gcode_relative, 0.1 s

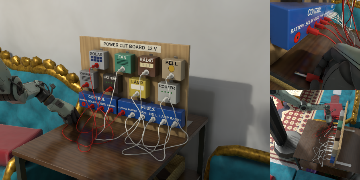R 721 180 -2, 38 0 -93, 8 -100 4, 0, tips 23 42 128, 25 70 130, 8 53 87, -13 49 77. Base. Camera -471 -949 694, 81 50 -31, 52 -85 -1

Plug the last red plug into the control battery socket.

M100 (index) -0.1 -1.2 -0.4
M100 (middle) 0.0 0.1 -2.5
M100 (ring) 0.0 0.1 -2.6
